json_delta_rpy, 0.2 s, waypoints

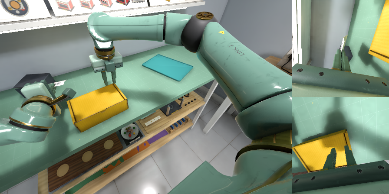R 602 -120 118, 5 8 -100, -1 -100 -8, 25. L 633 86 154, 97 -12 -22, -22 3 -98, 0. Base. Head -32 46. Camera 172 -42 437, 59 -36 -72, -52 -85 0

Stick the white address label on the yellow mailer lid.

{"right": {"position": {"x": 0.3, "y": -0.6, "z": 0.6}, "rotation": {"roll": 0.0, "pitch": -0.1, "yaw": 0.0}}, "left": {"position": {"x": -65.6, "y": -63.4, "z": 1.8}, "rotation": {"roll": -0.1, "pitch": -0.4, "yaw": 6.7}}, "base": {"forward": 0.1, "left": 0.0, "turn_left": 0.0}}
